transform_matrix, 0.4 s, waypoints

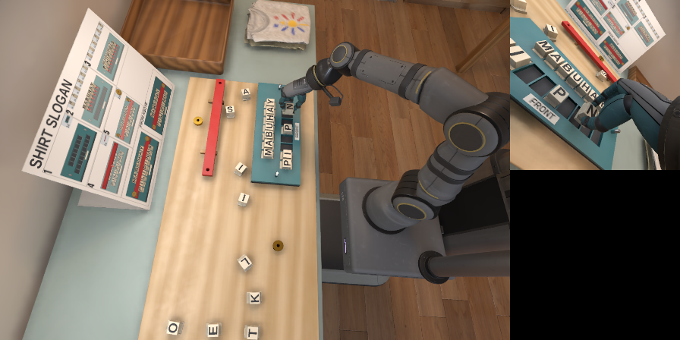R 385 -261 71, -1 0 -100, 100 1 -1, 11, tips 13 21 104, 13 53 106, 6 37 55. Base. Camera 500 223 739, -4 -38 -93, -100 -7 7
matrix: -0.008 1.000 -0.005 0.385 1.000 0.008 0.005 -0.261 0.005 -0.005 -1.000 0.071; gripper: 0.011; thumb: 0.013 0.021 0.104; index: 0.013 0.053 0.106; middle: 0.006 0.037 0.055
base: 0.000 0.000 0.000

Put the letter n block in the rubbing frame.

matrix: -0.009 1.000 -0.006 0.385 1.000 0.009 0.004 -0.261 0.004 -0.005 -1.000 0.060; gripper: 0.000; thumb: 0.014 0.029 0.103; index: 0.014 0.046 0.104; middle: 0.006 0.037 0.054
